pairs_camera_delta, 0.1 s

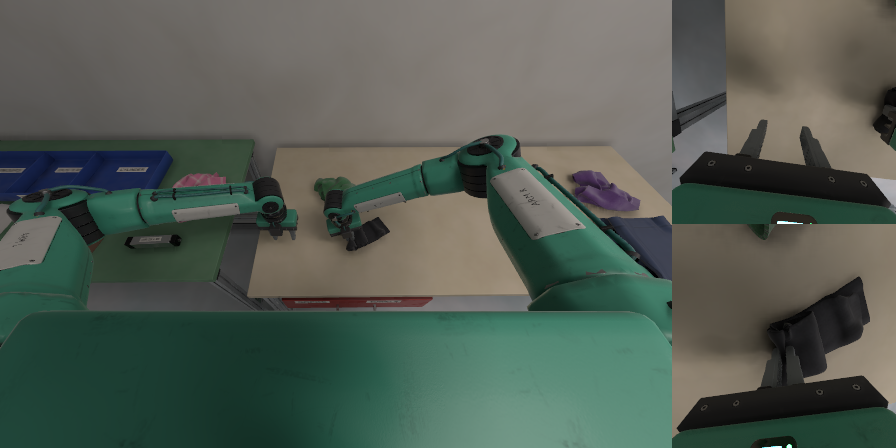R 51 48 827, 24 49 84, 96 -27 -11, 8. L -170 40 740, 1 54 84, 100 0 -1, 49. Base. Head 0 57. Camera 1547, 0 -54 -84

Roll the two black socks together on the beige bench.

R: position x=+0 y=+2 z=+1 rotation rx=-0.1 ry=-0.1 rz=+0.0 grip=-3 | L: position x=+0 y=+0 z=+0 rotation rx=+0.0 ry=-0.1 rz=+0.0 | base forward=+0 left=+0 turn_left=+0.0 | head pan=+0.1 tilt=+0.0
